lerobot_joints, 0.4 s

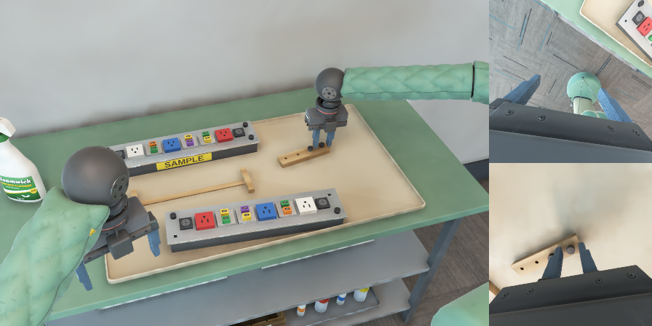R joints 116 51 -122 98 104 -77 63, 811 -355 41, 0 0 -100, -38 -93 0, 30. L joints 119 68 -84 122 -62 111 -120, 544 345 313, 0 0 -100, 0 -100 0, 110. Torso joints 445. Camera 52 432 1004, 59 -40 -70, -55 -83 1
{"right_j1.pos": 116.0, "right_j2.pos": 51.1, "right_j3.pos": -122.0, "right_j4.pos": 97.6, "right_j5.pos": 104.3, "right_j6.pos": -76.9, "right_j7.pos": 62.5, "right_grip.pos": 28, "left_j1.pos": 118.6, "left_j2.pos": 67.7, "left_j3.pos": -83.9, "left_j4.pos": 122.3, "left_j5.pos": -62.4, "left_j6.pos": 110.6, "left_j7.pos": -119.6, "left_grip.pos": 100, "t1.pos": 445.2}

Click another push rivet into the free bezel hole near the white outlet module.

{"right_j1.pos": 116.0, "right_j2.pos": 51.1, "right_j3.pos": -121.9, "right_j4.pos": 97.6, "right_j5.pos": 104.3, "right_j6.pos": -77.0, "right_j7.pos": 62.5, "right_grip.pos": 0, "left_j1.pos": 118.6, "left_j2.pos": 67.7, "left_j3.pos": -83.9, "left_j4.pos": 122.3, "left_j5.pos": -62.4, "left_j6.pos": 110.6, "left_j7.pos": -119.6, "left_grip.pos": 100, "t1.pos": 445.2}
